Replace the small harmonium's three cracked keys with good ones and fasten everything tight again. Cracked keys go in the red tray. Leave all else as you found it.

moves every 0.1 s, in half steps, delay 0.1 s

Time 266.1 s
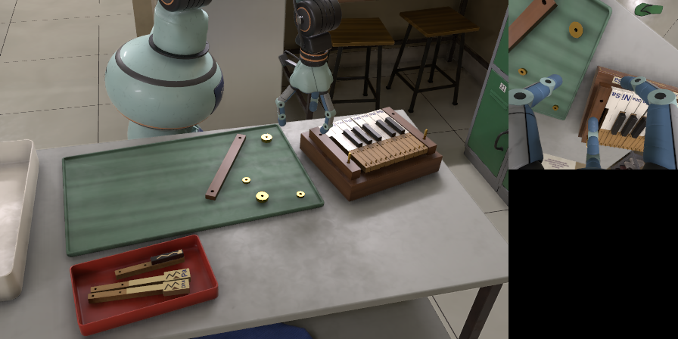C540 R533684513500600501599500517090t500442647i545526647m457524647e500560565

R411530474500526502500t500509500i490494493m511494490
R411530472500528500500t500508500i490494489m511494488
R411530472498528500500t500511495i490494489m504498494
R411530474498526502500t500512491i496498494m503498495
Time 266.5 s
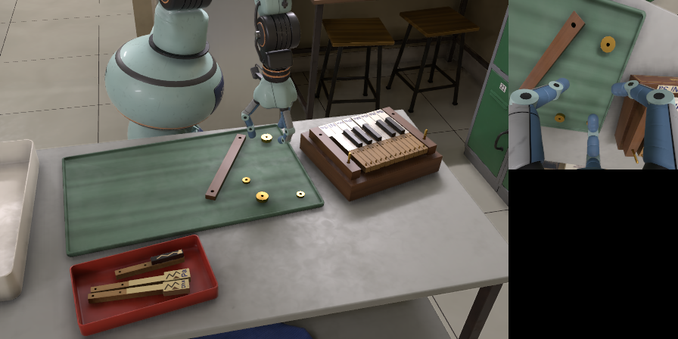C540 R513691507500600501600500495061t500453647i531518638m472516635e495560559

R414528476500526502500t500512489i497498496m502499498
R422526477500524500500t500511491i500500499m500500499
R432524479500520500500t500506500i496498497m504498498
R454526486500514502500t500496503i498499499m501499500
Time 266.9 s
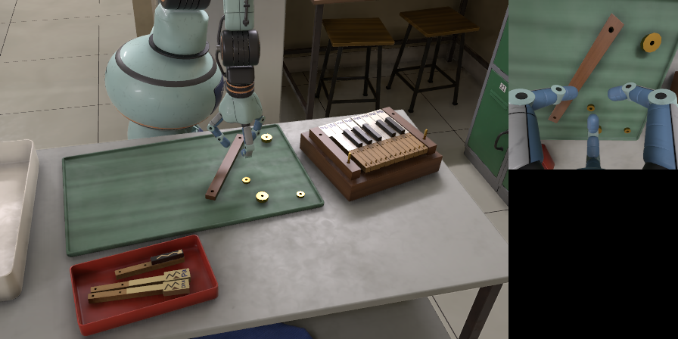C540 R494697501501600500597499477046t500469635i527516633m473515633e489562551

R475526492498506502500t500498500
R490516499t500502495
R498504500500502500500t500503496i499500500m501500500
Rt500504498i495497498m506497498
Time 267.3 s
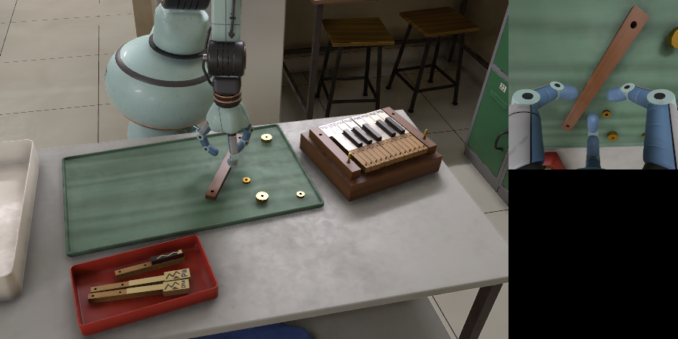C540 R489701500500600500596500472044t500469634i525515632m474514633e487564546

Rt500502499i500500501m500501500
Rt500502498i497498499m503498498
Rt500500499i503501501m497502501
Rm498501501
hold
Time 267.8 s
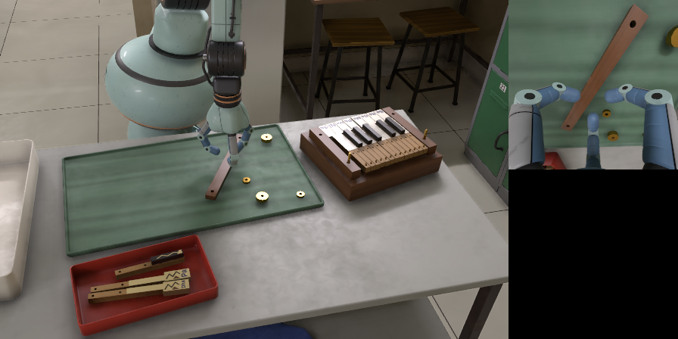C540 R489701500500600500596500472041t500471632i524514632m476514632e487564546

hold
R502516500
R502532500500498500500
R502532500
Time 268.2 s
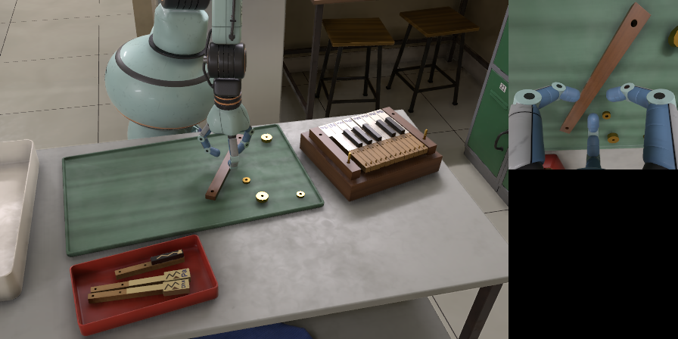C540 R489704500500600500596500472042t500471632i525514632m475515633e487565545

R500524500
R500518500
R500512500
R500506500
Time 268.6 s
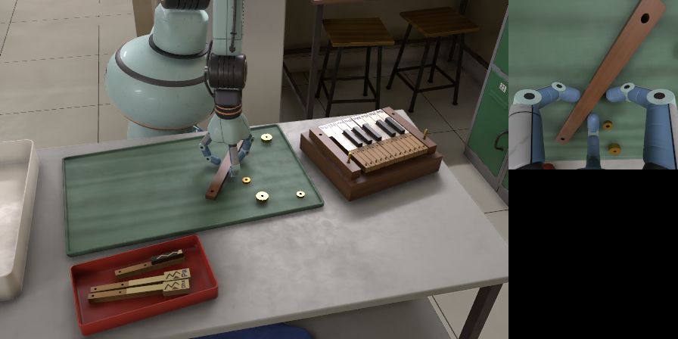C540 R490709500500600500596500472042t500471632i525514632m475515633e489569541

R500502500
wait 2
Rt500506500i496498500m504497500
hold
Ri496498500m504497500
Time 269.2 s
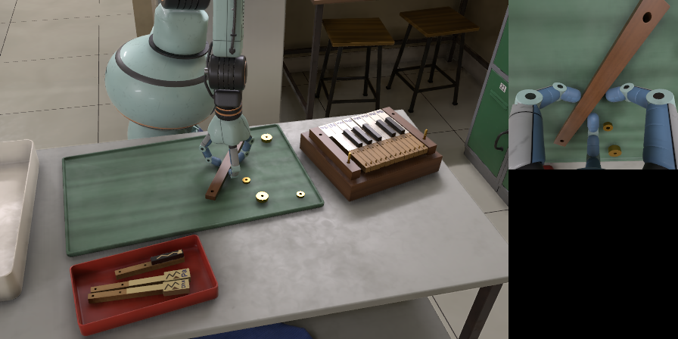C540 R490709500500600500596500472038t500473632i524513632m476513633e489569541

Rt500498500i496498500m505498500
Rt500498500i499500500m503499500
Rt500501499i498499499m502498498
Rt500504498i496497497m504497496
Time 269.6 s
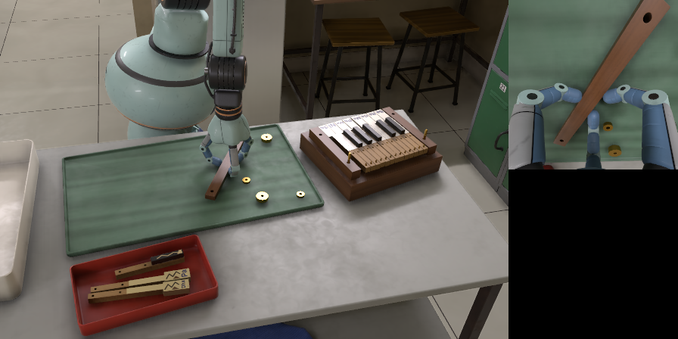C540 R490709500500600500596500472033t500474632i521512632m481512633e489569541

Rt500506498i493496496m506496496
hold
Rt500506498i496497498
Ri498496499m503496499
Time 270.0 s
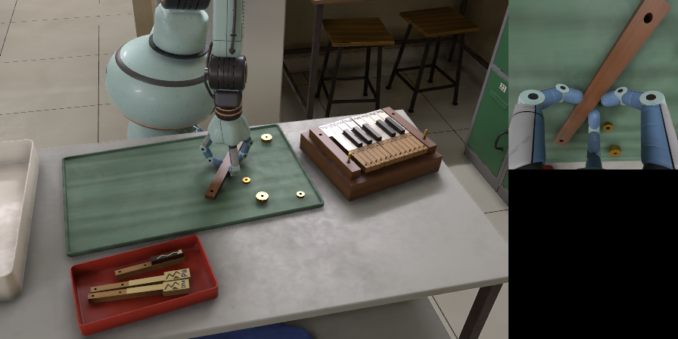C540 R490709500500600500596500472026t500475632i516511630m484511630e489569541

Rm502496499
hold
R500496500
R500488500
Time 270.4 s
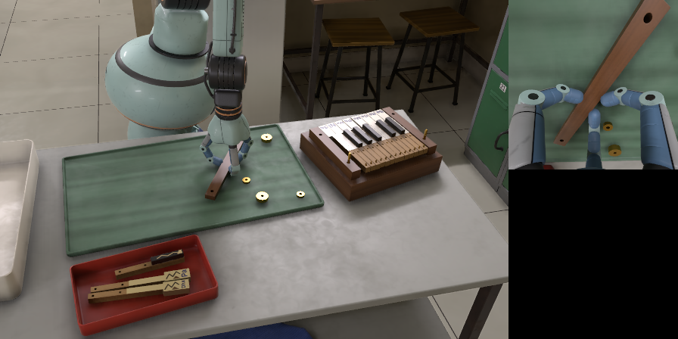C540 R490709500500600500596500472026t500476632i516511631m484511631e489569541

R502476500
R508464501
R527456498500506500500
R555456495500516500500t500506497i499495499m501495499
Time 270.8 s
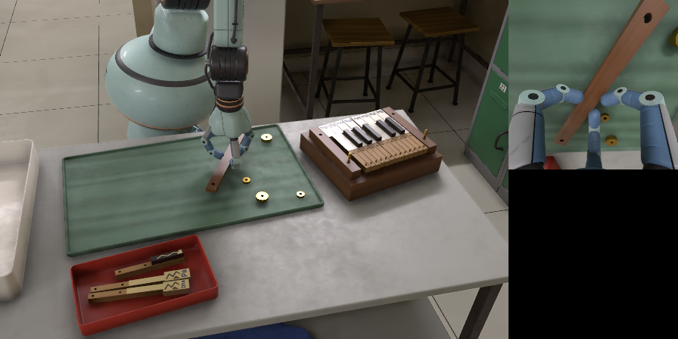C540 R491703500500600500596500472026t500476632i516511631m484511631e488566544

R577456495500522500500
R590454494500524500500
R596456493500526500500
R598462493500526500500
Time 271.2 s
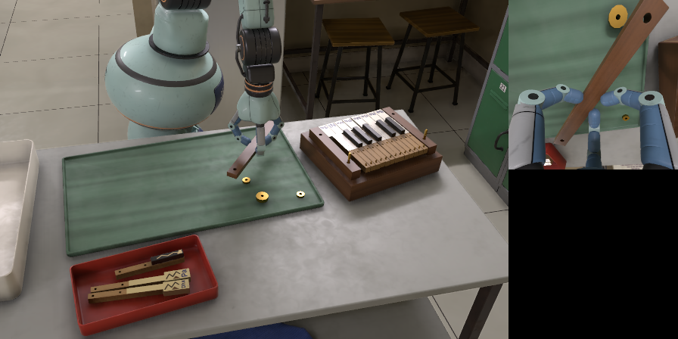C540 R511692498500600500589500454026t500476632i516511631m485511632e494563553

R600470494500528498500
R602478492500528498500
R604482492500528498500
R604484492500528498500
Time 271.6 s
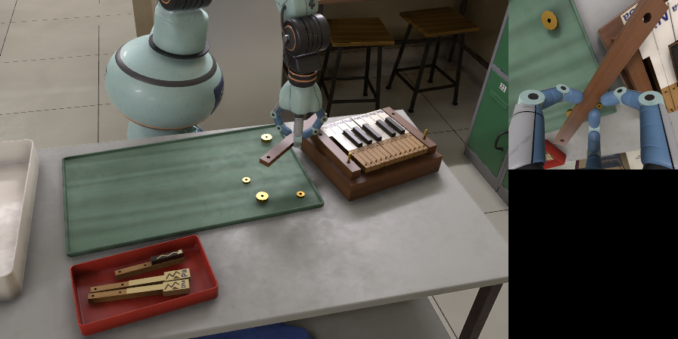C540 R534686497500600500577500436026t500476632i516511631m485511632e502566554

R604484492500528498500
R602486494500528498500i500495499m500494499
R606490492500530498500
R604494492500528498500
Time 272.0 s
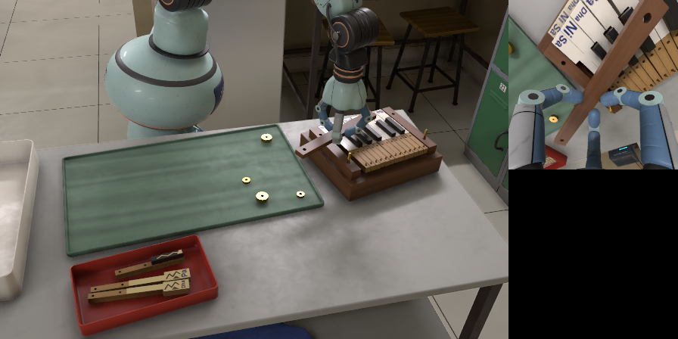C540 R557683495500600500561500421026t500476632i516511632m484511632e511574553

R600496494500526498500
R588496494500524498500
R572500494500520498500
R547506496500512500500
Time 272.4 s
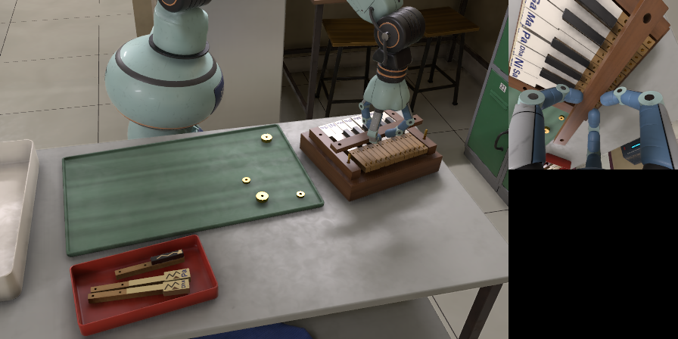C540 R576683494500600501546501411026t500476632i516511632m484511632e520584550

R527506498500506500500
hold
R500500500498502498500i501495498m500495498
hold
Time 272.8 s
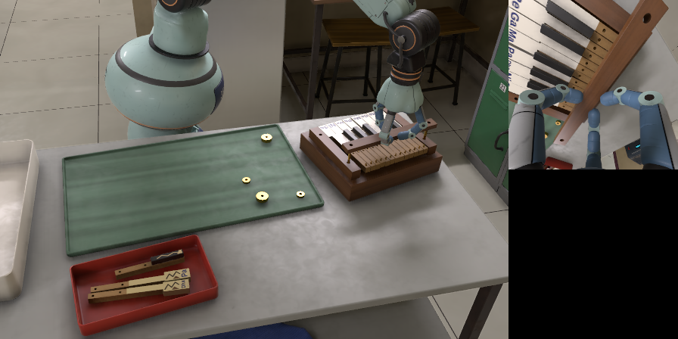C540 R580684493500600501543501410026t500476632i516511632m484511632e522587549

hold
Rt500506498i497497498m503497497
hold
hold
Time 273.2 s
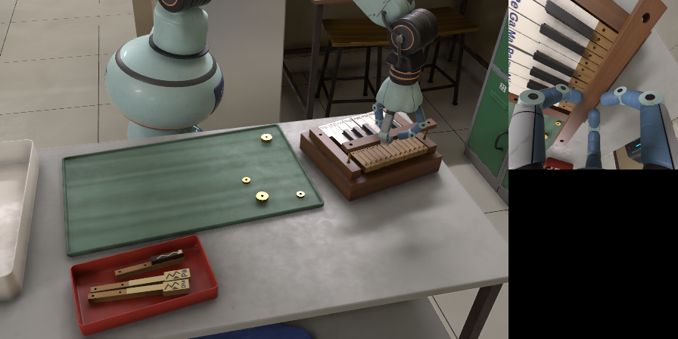C540 R580684493500600500542500409025t500476632i516511631m485511631e522587550

R500508500500498500500
R502514500
hold
R500502498498500500500
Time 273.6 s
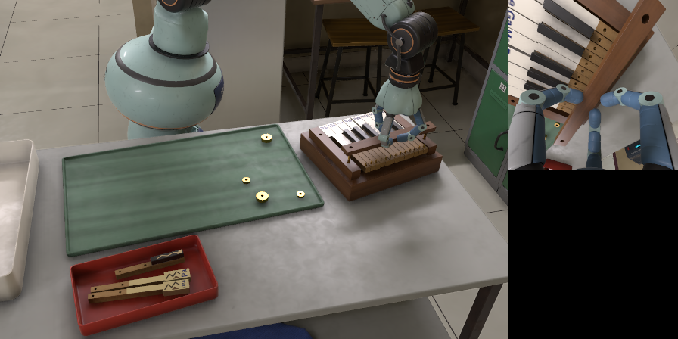C540 R580685494500600500543500410025t500476633i515511631m485511631e522587549

hold
hold
hold
R500506500
R500512500500500498500
